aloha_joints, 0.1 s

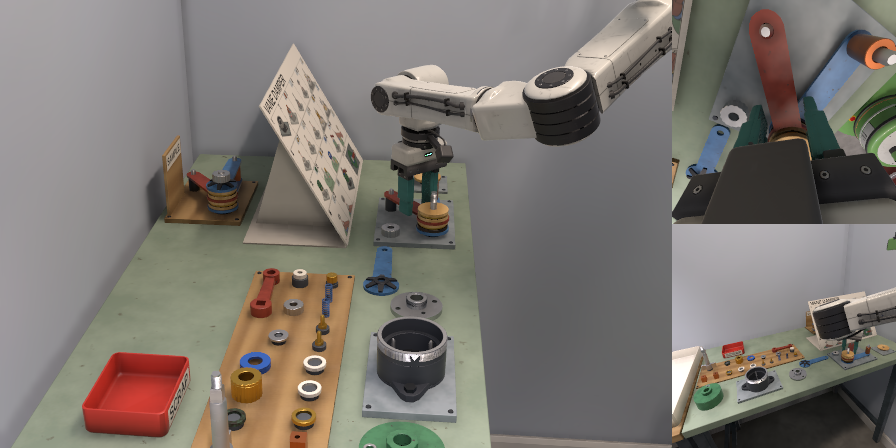R joints -72 72 102 100 -70 -82 3, 735 131 911, 0 0 -100, -56 -83 0, 43. Torso joints 515. Base. Camera 326 1598 1603, 33 -84 -44, -93 -36 0
[-1.264, 1.254, 1.776, 1.746, -1.217, -1.432, 0.056, 0.46, 0.515, 0.000, 0.000, 0.000]

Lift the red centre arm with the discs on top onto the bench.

[-1.264, 1.255, 1.775, 1.747, -1.218, -1.433, 0.059, 0.03, 0.515, 0.000, 0.000, 0.000]
